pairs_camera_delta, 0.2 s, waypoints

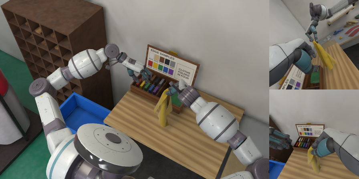R 196 16 1478, -51 29 81, 57 -59 57, 0, tips 22 53 154, 32 65 156, 6 61 153. L 44 -53 1552, 34 66 67, -88 -3 48, 35, tips 22 -30 153, 30 -85 155, 6 -86 155. Base. Camera 1524, -1 -64 -77

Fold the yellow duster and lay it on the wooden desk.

R: position x=+12 y=+1 z=-6 rotation rx=-2.6 ry=+2.6 rz=-6.7 grip=+1 thumb thumb_x=+4 thumb_y=+33 thumb_z=-15 index index_x=-4 index_y=-25 index_z=-12 middle middle_x=+1 middle_y=-8 middle_z=-4 | L: position x=-4 y=+13 z=+10 rotation rx=-0.3 ry=-4.6 rz=-7.2 grip=+1 thumb thumb_x=+0 thumb_y=+0 thumb_z=+0 index index_x=+0 index_y=+0 index_z=+0 middle middle_x=+0 middle_y=+0 middle_z=+0 | base forward=+0 left=+0 turn_left=+0.0
